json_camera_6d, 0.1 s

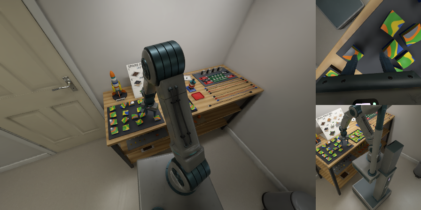R -55 68 795, 1 65 76, -94 -25 22, 55. Base. Camera 715, 0 -66 -75
{"arm": {"position": [-0.055, 0.068, 0.795], "rotation": [-0.335, 0.715, -0.614, -0.942, -0.249, 0.225], "gripper": 0.055}, "base": [0.000, 0.000, 0.000]}

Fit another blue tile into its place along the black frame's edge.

{"arm": {"position": [-0.099, 0.089, 0.788], "rotation": [0.094, 0.750, -0.655, -0.996, 0.076, -0.056], "gripper": 0.055}, "base": [0.000, 0.000, 0.000]}
